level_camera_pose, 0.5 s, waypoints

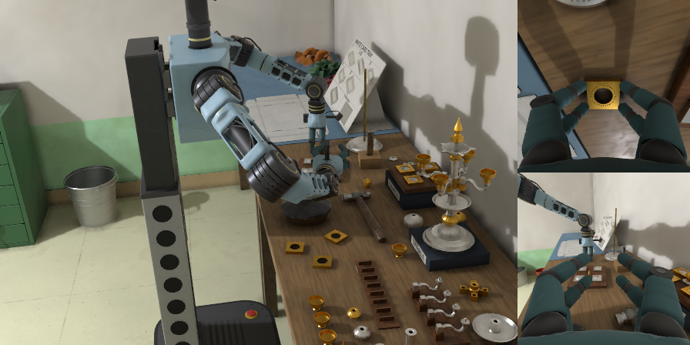R 167 782 1671, 21 0 98, 98 0 -21, 36, tips 19 -26 131, 19 26 131, -19 26 131, -19 -25 131. L 158 948 2093, 0 100 0, -13 0 -99, 43, tips 18 29 131, 19 -31 131, -19 -30 131, -19 30 131. Base. Camera 967, -3 45 89, 100 6 0
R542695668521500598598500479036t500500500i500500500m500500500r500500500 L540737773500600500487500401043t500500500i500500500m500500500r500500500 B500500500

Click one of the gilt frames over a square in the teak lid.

L540737773500600500487500401026t500493499i500510499m500510498r500489498
